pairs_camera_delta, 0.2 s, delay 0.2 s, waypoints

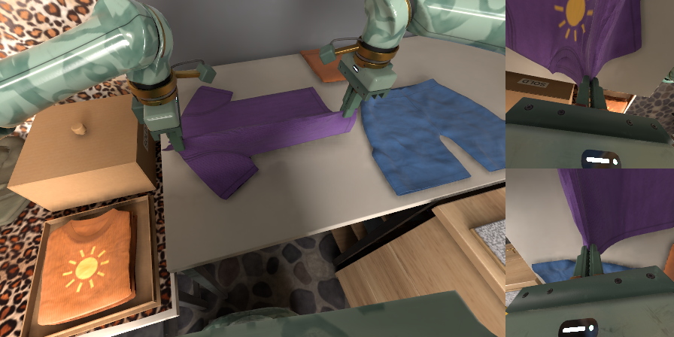R 216 -133 514, -1 56 83, -26 -80 54, 3. L -152 -52 460, 0 57 82, 25 80 -55, 4. Base. Head -8 56. Camera 564, 0 -56 -83

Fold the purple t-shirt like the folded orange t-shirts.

R: position x=-5 y=-37 z=-19 rotation rx=+0.5 ry=+0.1 rz=-0.6 grip=-3 | L: position x=-5 y=-37 z=-19 rotation rx=+0.0 ry=+0.0 rz=-0.3 grip=-1
